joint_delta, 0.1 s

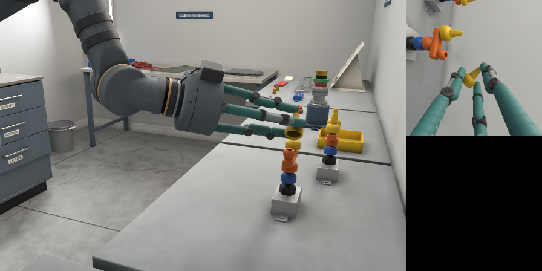R joints -28 121 56 99 122 67 -134, 329 -563 204, 50 -84 -22, 65 20 73, 36. Torso joints 814. Camera -302 -646 369, 89 35 -30, 37 -93 1

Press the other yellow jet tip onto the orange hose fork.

R500477605479494723574464 T505
